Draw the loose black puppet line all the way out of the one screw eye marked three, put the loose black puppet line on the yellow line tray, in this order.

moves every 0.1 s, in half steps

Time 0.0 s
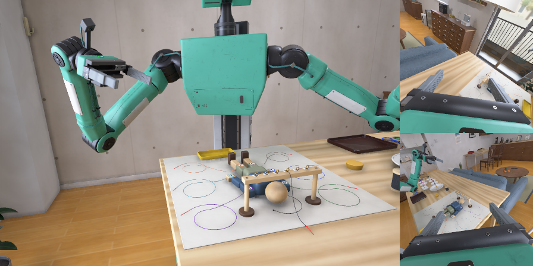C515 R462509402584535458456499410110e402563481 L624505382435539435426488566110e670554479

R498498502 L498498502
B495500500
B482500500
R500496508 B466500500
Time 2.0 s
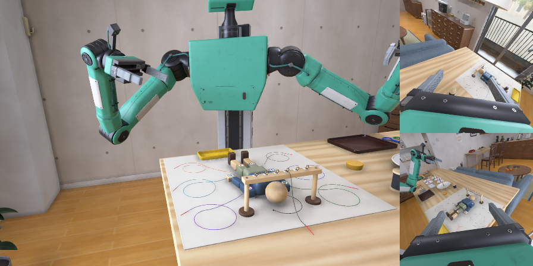C515 R471510425583537457454500411097e409563504 L631505407435539435426488566110e677554503

R556512483508516506500
R573518476512522510489
R587522474514526512500e533492453
R591524472516528512488e543490443
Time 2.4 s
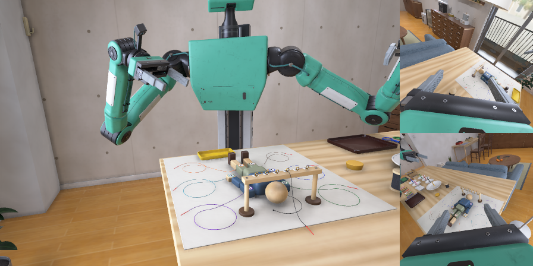C515 R488514420572547449440504420075e414562497 L631505407435539435426488566110e677554503

R593526470516528512500e550488439
R591528470516528512489e556484437
R589530468516528512500e564482434
R589532468514528512489e570482436
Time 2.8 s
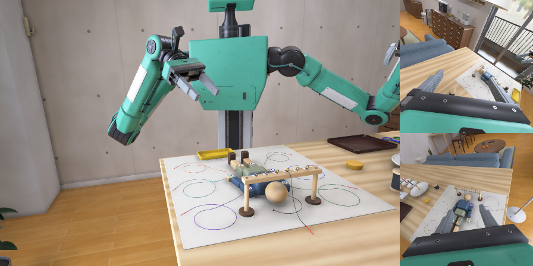C515 R508521413556559442425507435053e426558484 L631505407435539435426488566110e677554503

R587534468514528512500e576482440
R585538466516528512489e583480444
R583540464516528512500e585478450
R581546462516528512496e577470452
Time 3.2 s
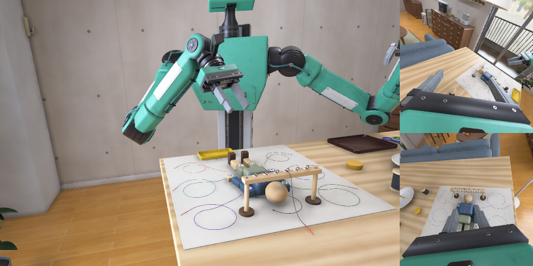C515 R527529405537571440412506453036e443554472 L631505407435539435426488566110e677554503

R575552458516528512500e559454454
R567556456516526512500e541434453
R553560457514526512500e539442461
R537562457514524510500e549468475
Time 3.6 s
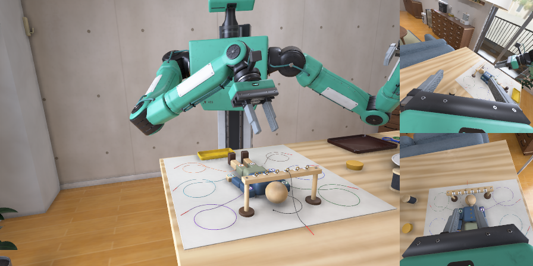C515 R541543395518580443404502472036e454543463 L631505407435539435426488566110e677554503

R523550467510518508500e538476483
R511534480506512504500e518472486
R504516492504506502500e504480492
hold
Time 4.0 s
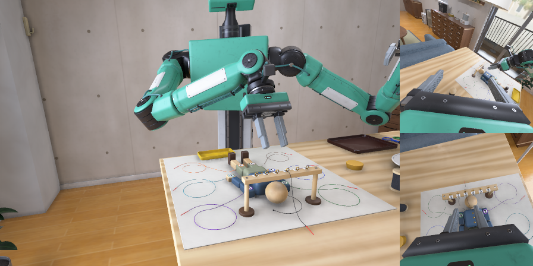C515 R544549391511583445402500479036e459538460 L631505407435539435426488566110e677554503

hold
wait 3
R496496504
hold
hold
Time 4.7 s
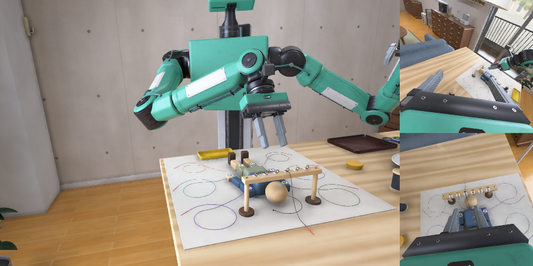C515 R543549391511583445402500479036e459538460 L631505407435539435426488566110e677554503

hold
R500508494500500500497
R500524486500500500490
R501542476
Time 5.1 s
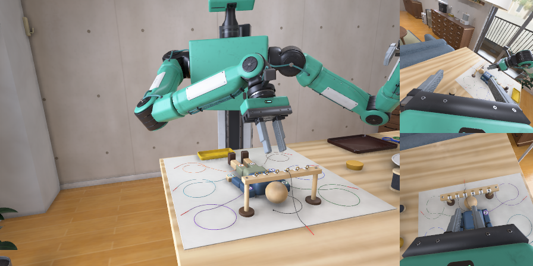C515 R543552388511583446402500479026e459538460 L631505407435539435426488566110e677554503

R501550468498498498497
R501548470
R501540476
R504526484500500500500
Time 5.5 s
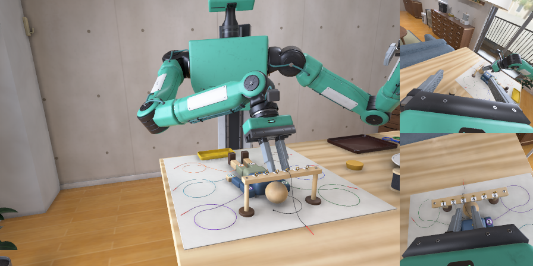C515 R544563382512583445402500479023e461541461 L631505407435539435426488566110e677554503

R502516490
hold
hold
hold
R498498502500500500477
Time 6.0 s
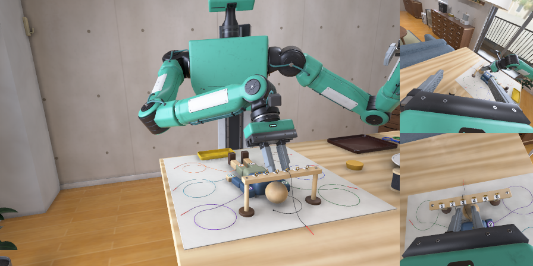C515 R544564381512583445402500478023e462542461 L631505407435539435426488566110e677554503

hold
hold
hold
R500494506
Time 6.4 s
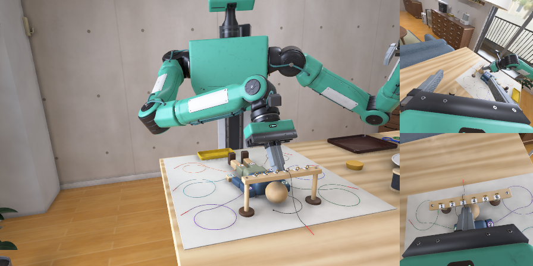C515 R544564381512583446402500478000e462542461 L631505407435539435426488566110e677554503

R502486512
R507472522
R513456536500502500500
R519444548500504500500
